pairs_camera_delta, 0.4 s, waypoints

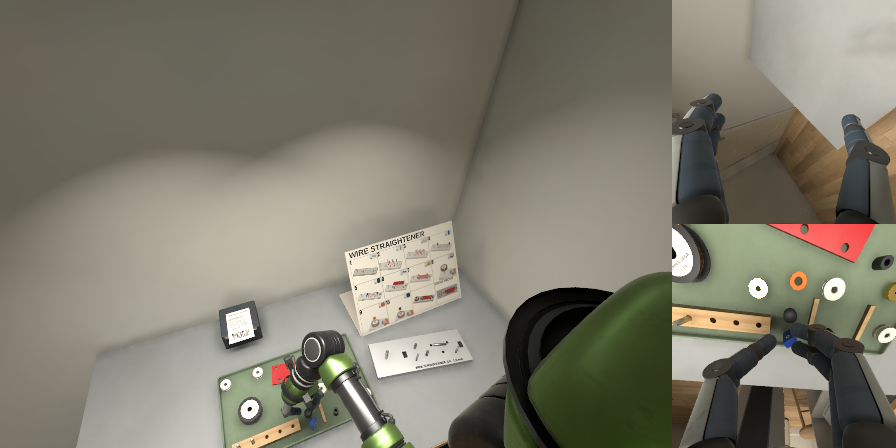R -84 474 818, 2 77 64, 83 -36 41, 15, tips 0 -17 146, 12 15 147, -12 15 147. L -427 511 536, -48 16 86, 44 90 7, 126, tips 0 75 145, 12 -74 147, -12 -74 147. Base. Camera 1771, 0 -77 -63

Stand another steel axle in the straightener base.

R: position x=-125 y=+48 z=-43 rotation rx=-0.5 ry=-6.2 rz=-3.7 thumb thumb_x=+0 thumb_y=+0 thumb_z=+0 index index_x=+0 index_y=+0 index_z=+0 middle middle_x=+0 middle_y=+0 middle_z=+0 | L: position x=-1 y=+0 z=+0 | base forward=+0 left=+0 turn_left=+0.0
